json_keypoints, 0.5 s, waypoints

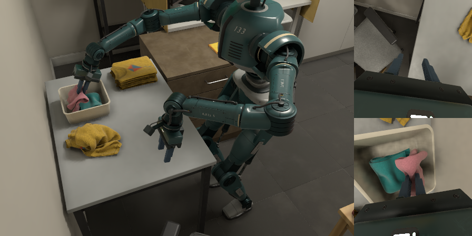R 713 -255 100, 47 -1 -89, 89 1 47, 12. L 512 282 161, 21 -1 -98, -2 -100 1, 51. Base. Camera 745 963 988, -28 -68 -68, -92 38 0
{"right": {"points": [657.2, -254.5, 206.4, 698.8, -255.4, 92.8, 727.2, -255.0, 107.7]}, "left": {"points": [486.9, 283.6, 277.9, 511.1, 246.9, 160.8, 512.3, 317.8, 160.3]}, "base": [0.0, 0.0, 0.000]}

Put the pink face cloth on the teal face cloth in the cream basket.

{"right": {"points": [649.7, -254.2, 184.1, 678.7, -255.7, 66.9, 703.5, -255.3, 76.0]}, "base": [-0.1, 0.1, 0.000]}
